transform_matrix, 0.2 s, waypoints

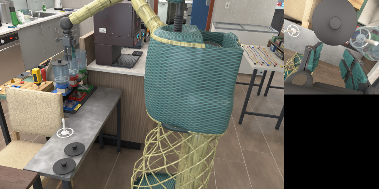R 760 -355 409, 0 -1 -100, 0 -100 1, 56. Base. Camera 126 1157 952, 6 -88 -46, -99 -10 4
matrix: 1.000 -0.001 -0.005 0.760 -0.001 -1.000 -0.014 -0.355 -0.005 0.014 -1.000 0.409; gripper: 0.056
base: 0.000 0.000 0.000

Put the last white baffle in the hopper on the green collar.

matrix: 1.000 0.005 -0.012 0.737 0.005 -1.000 -0.008 -0.299 -0.012 0.008 -1.000 0.395
